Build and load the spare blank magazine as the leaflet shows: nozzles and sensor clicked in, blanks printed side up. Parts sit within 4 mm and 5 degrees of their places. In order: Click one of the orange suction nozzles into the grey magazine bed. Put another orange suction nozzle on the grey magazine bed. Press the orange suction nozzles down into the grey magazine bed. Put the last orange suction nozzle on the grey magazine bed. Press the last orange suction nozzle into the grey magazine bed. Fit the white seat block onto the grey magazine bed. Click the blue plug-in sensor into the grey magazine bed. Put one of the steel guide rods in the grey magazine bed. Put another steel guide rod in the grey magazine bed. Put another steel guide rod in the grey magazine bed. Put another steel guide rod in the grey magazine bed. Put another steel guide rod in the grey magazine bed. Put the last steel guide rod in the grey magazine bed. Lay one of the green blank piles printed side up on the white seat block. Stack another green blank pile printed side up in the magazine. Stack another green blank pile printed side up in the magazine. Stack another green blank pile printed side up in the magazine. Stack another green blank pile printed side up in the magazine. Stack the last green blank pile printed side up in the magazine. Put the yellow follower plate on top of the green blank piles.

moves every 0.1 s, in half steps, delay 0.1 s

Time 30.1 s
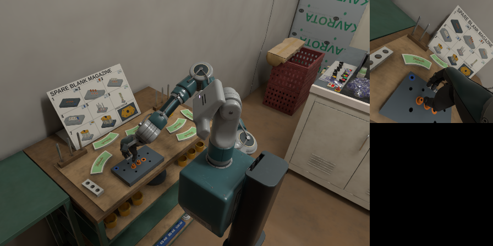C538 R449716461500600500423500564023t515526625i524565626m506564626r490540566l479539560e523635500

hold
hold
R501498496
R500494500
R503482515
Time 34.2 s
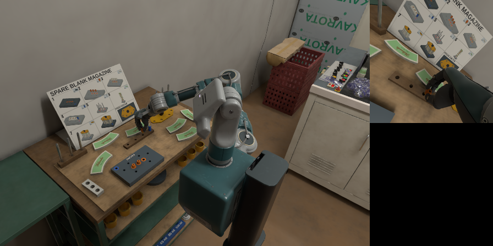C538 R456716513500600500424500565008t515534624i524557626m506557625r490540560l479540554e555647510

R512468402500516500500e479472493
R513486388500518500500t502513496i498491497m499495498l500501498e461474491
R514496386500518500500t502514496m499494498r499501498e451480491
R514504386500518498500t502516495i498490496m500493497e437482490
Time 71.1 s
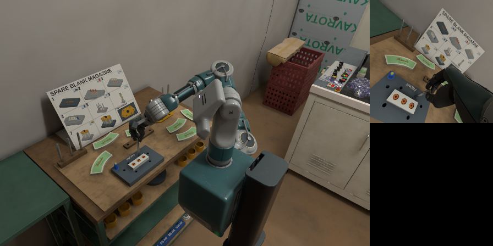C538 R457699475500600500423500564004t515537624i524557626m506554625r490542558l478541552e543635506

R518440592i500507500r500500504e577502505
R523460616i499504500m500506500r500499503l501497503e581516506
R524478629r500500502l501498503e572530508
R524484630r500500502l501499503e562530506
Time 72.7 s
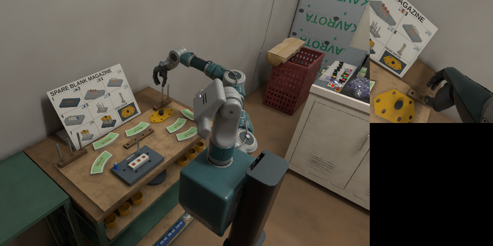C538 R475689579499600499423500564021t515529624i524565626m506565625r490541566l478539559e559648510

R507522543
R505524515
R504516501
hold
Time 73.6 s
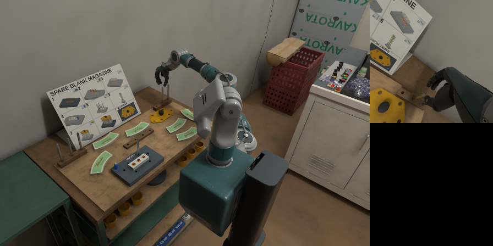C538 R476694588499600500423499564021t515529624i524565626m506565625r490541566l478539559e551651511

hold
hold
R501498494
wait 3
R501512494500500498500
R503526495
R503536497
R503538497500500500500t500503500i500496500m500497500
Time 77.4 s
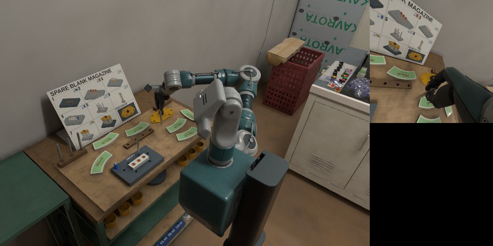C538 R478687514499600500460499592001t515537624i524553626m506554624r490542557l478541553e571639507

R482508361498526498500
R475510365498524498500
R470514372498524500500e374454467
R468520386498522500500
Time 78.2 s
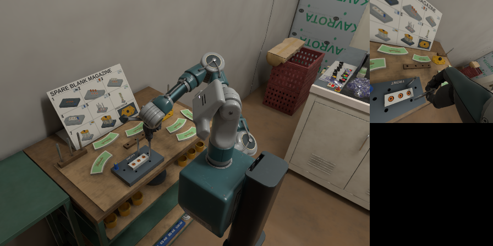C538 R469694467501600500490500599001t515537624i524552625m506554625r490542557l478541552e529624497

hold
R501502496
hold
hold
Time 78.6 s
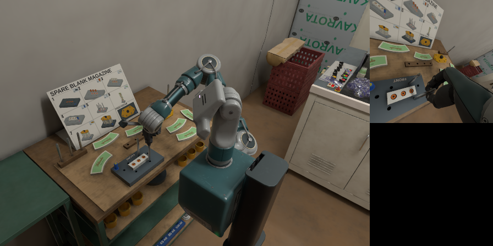C538 R469698467501600500490500600001t514537624i524552625m506554625r490542557l478541552e527625497

hold
hold
hold
hold
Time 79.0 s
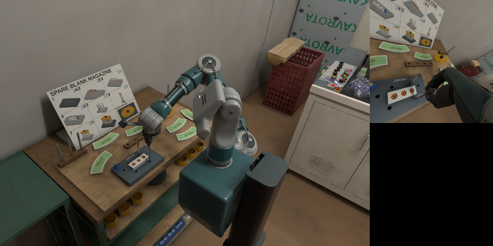C538 R469698466501600500490500600001t514537624i524552625m506554625r490542557l478541552e527625497

hold
R498500498
R498500500
hold
hold
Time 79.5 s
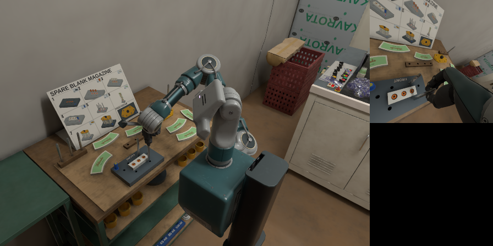C538 R469698467501600500490500600001t514537624i524552625m506554625r490542557l478541552e527626497

hold
R502500498
R504502501
R503504505
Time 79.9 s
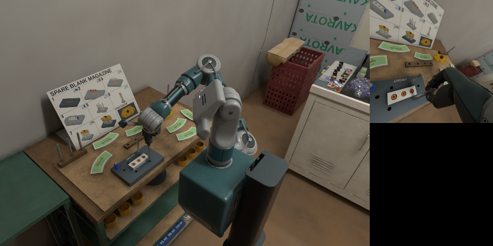C538 R469698467501600500490500600001t514537624i524552625m506554625r490542557l478541552e527626497

R503506507
R505506507
R503508503
R502508498m500497498
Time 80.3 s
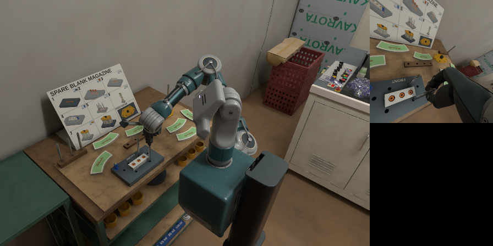C538 R470700469501600500490500600001t514537624i524552625m506554625r490542557l478541552e528627499

R499510494
R500510492
R500508490
R501506488
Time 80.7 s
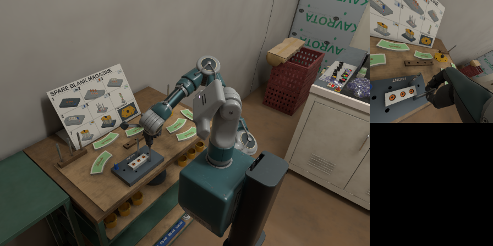C538 R470702468501600500490500600001t514537624i524552625m506554625r490542557l478541552e527628499

R499506487
R498508489
R500508492
R501510494
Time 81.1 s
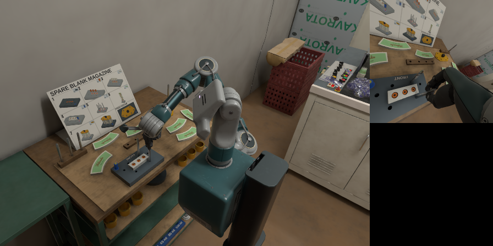C538 R469704466501600500490500600001t514537624i524552625m506554625r490542557l478541552e525628498

R501510494
R501510496e496500499
R500510498
R500510498
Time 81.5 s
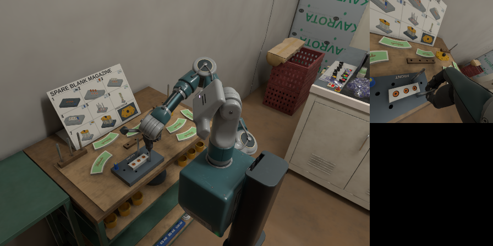C538 R469706466501600500490500600000t514537624i524552625m506554624r490542557l478541552e524629498

R501498496
hold
Ri499498499
hold
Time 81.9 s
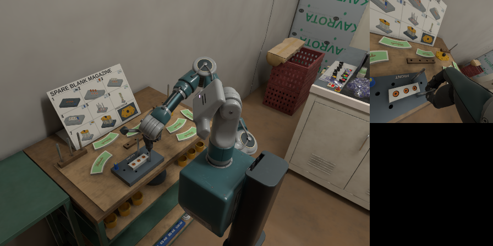C538 R470706466501600500490500600000t515537624i524552625m506554624r490542557l478541552e524629498

hold
hold
R498498498t500503500i499498500m500499500
R498496498t499500500i500499500m500499500
Rt500499500i500501500m500501500
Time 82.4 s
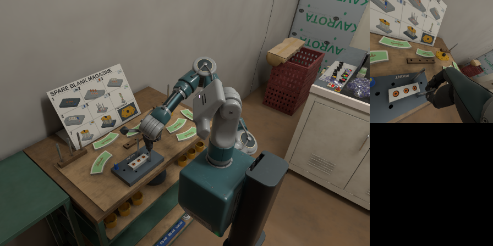C538 R469706466501600500490500600001t515537624i524553625m506554625r490542557l478541552e524629498

R500494498t500498499i500502499m500502499
R500474498t500498500i500503500m500503500
R502448500t500501500i500499500m500499500
R505424515t500496500i500505500m500504500
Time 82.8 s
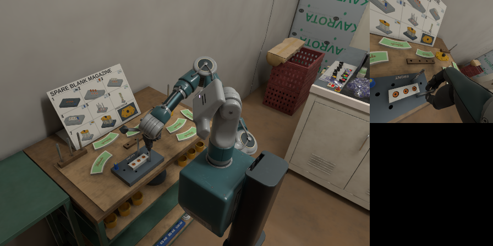C538 R469704466501600500490500600005t515535624i524555625m506556624r490542557l478541552e525628498

R508414539500498500500t500494500i500509500m500508500r500500502l500500502
R511434580500496500500t500495500r500498506l501498505
R515464616500494500500
R517484635500492500500t501499500i500502500r500500504l500500503e604534532
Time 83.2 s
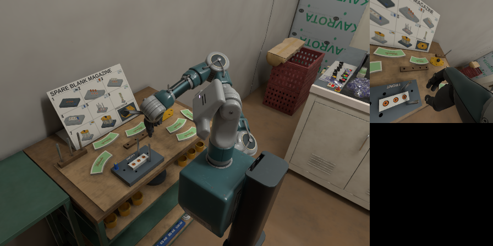C538 R470688475501600500489500599017t514530624i524562625m506563625r490541560l478540554e538624500

R516490637502492500500r500501503l500500503e595536524
R515492635502492500500r500500502l500500502e582540519
R517496635502492500500i500501500r500500502e571540514
R516498637502492500500r500499501l501500501e559536509
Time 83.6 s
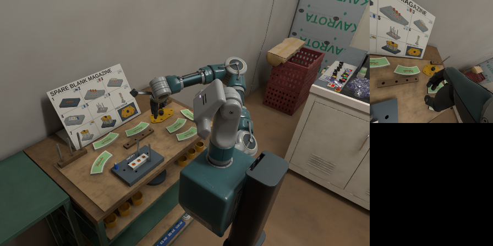C538 R474685504501600499483501599019t515530624i524564625m506564625r490541565l478539558e557632506

R516498637502492500500e546532506
R516500637502492500500r500500501e532528505
R517502635502492500500e517524506
R515504635502492502500e507522506
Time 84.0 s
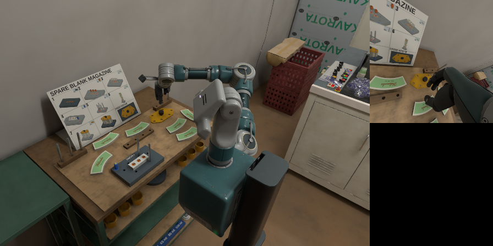C538 R477685534501600499477501597020t515529624i524565625m506564625r490540566l479539559e567638507

R514504637502492502500e494520507
R514504637502492500500e480518508
R515506635502492500500e465516509
R514510630502492500500e449514509
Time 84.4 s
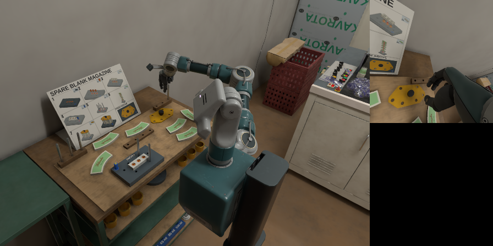C538 R480686563500600499472501596020t515529624i524565625m506564625r490540566l479539559e566642508

R511512623504492501500e437518508
R507516604504494501500e429520506
R506520581502496502500
R502524548
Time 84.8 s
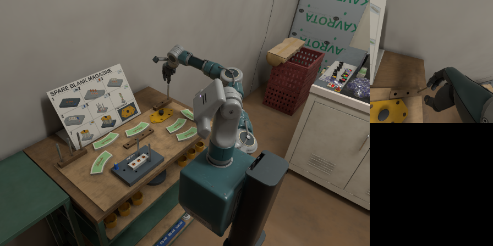C538 R483689589500600499467501594020t515529624i524565625m506564625r490540566l479539559e554645510

R498526520504498501500
R498516502
hold
hold
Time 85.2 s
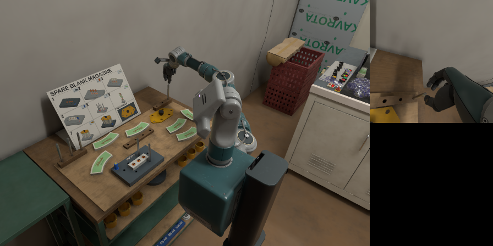C538 R484694597500600500465500594020t515529624i524565625m506564625r490540566l479539559e549649511

hold
hold
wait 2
R499498494
hold
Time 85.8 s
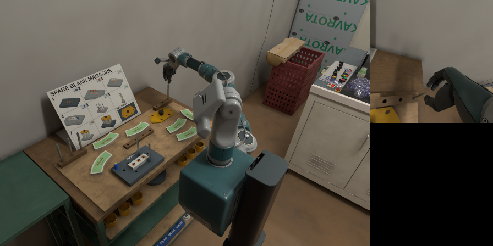C538 R484694597500600501466499594020t515529624i524565625m506564625r490540566l479539559e549649511

hold
hold
R503512497
R505526497498500500500
R504540499
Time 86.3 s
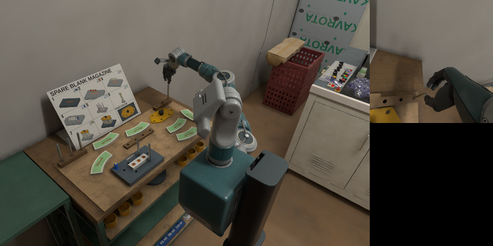C538 R483695596500600501465499594020t515529624i524565625m506564625r490540566l479539559e549649511

R504542499t500501500i500498500m500498500
R503538497t500504500i500496500m500496500
R503530495i500496500
R501516494i500495500m500496500
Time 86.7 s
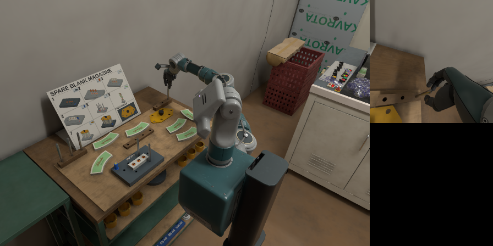C538 R484703597500600500466500594017t515531624i524563625m506562625r490540566l479539559e549653511

Rt500503500i500495500m500496500
Ri500495500m500496500
Rt500503500i500495500m500496500
Rt499503500i500495500m500496500
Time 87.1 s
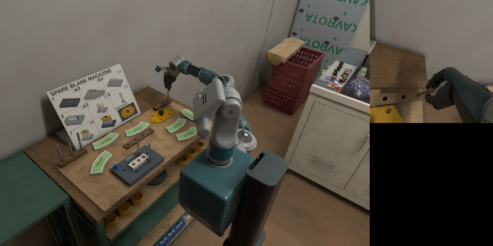C538 R484706597500600500465500594007t516535624i524557625m506557625r490540566l479539559e550654511

R501498496t499503500i499495500m500496500
Rt500499500m500496500
Rt501503499i499499499m500499499r500500499
R501496496t501508497i499498498m500499498r500500497l500500498
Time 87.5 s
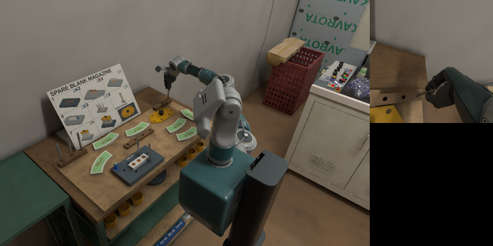C538 R484706597500600500465500594002t515535624i524553626m506554625r490540566l479539559e549654511

R501478496i500499499m500500499
R499456494t500505499r500500497l500500497
R499430487i500497499m500497499r500500497
R498418475l500500498e506466493
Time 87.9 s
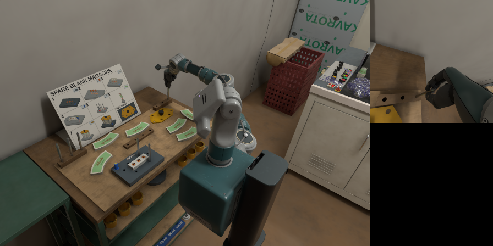C538 R484702597500600500466500594001t515538623i524553625m506555625r490540563l479539557e549652511

R491432439i499497499r500501497l500501498e536462494
R485460402t500506498l500501498e561468493
R482480379r500501498l500501498e563480494
R480486370r499501498l500501498e555488492
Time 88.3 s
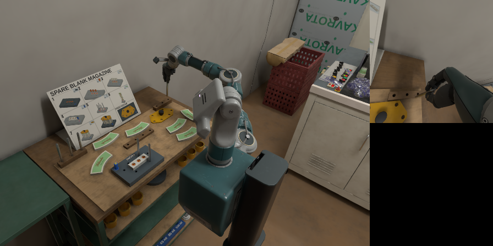C538 R482689586500600500465500594001t515537624i524552625m506554625r490541560l479540554e557645510

R478490364i499497499m500496498e543492493
R476494363e530488493
R476496363
R476498363
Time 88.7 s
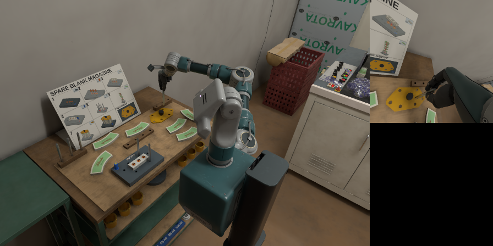C538 R478687559500600500465499594001t515538624i524553625m506554625r490542558l478541553e567642508

R476498363
R476500363e486482497
R476502363e474476496
R476504361e464474496
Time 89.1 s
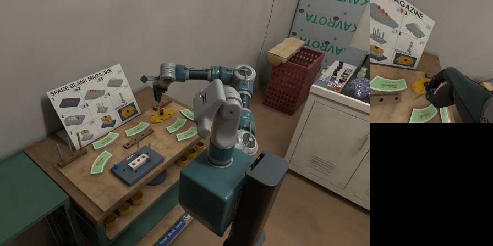C538 R474687531500600500465500594001t515537624i524553625m506554625r490542558l478541553e567639508

R476506361e454474496
R476508363e442470493
R476510370500500500500e433468489
R479514376e427472486
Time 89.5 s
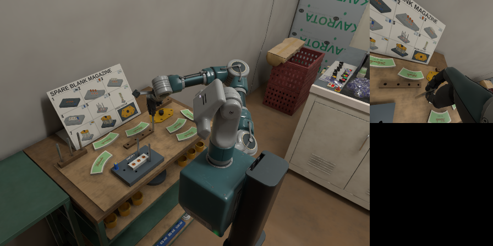C538 R469688503500600500465500594001t515537624i524553625m506554625r490542558l478541553e557633506

R483522396e431482486
R486530419e441492491
R493532451e460502495
R497532479
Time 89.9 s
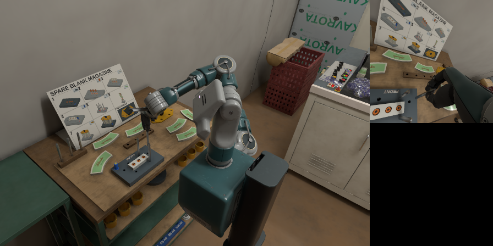C538 R465693481500600500466500594001t515537624i524553625m506554625r490542558l478541553e542628503

R501522496
R500510498
hold
hold
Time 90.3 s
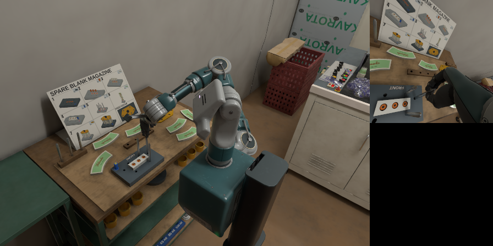C538 R465698479500600500466500594001t515537624i524553625m506554625r490542558l478541553e539630503

hold
hold
hold
hold
hold
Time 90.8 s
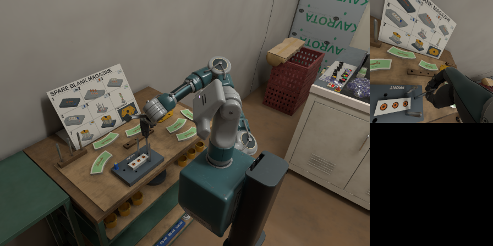C538 R465698479500600500465500594001t515537624i524553625m506554625r490542558l478541553e539630503

R500498498
R500498500
Ri500498499r500501499
R500500498
hold
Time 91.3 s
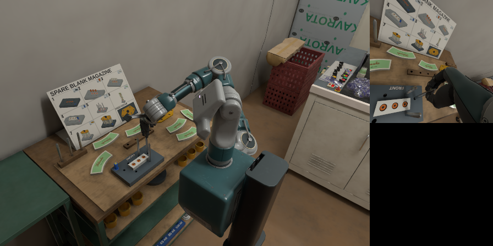C538 R465698479500600500466500594001t515537624i524553625m506554625r490542558l478541553e539630503

hold
R502502498
R502506498
R502510500
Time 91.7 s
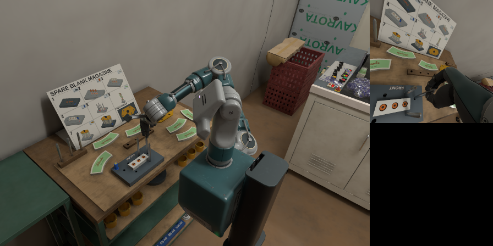C538 R465698479500600500466500594001t515538624i524552625m506554625r490543557l478541552e540630503

R500510500
R500510498
R501510496
R501510494
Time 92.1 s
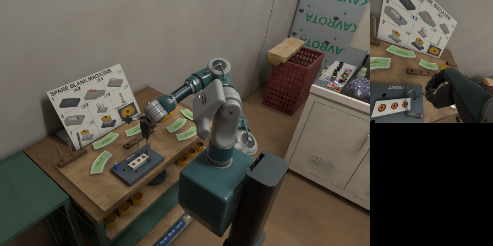C538 R465701480500600500466500594001t515538624i524552625m506554625r490543557l478541552e539631504

R501510494
R503510495
R503510495
R501510494
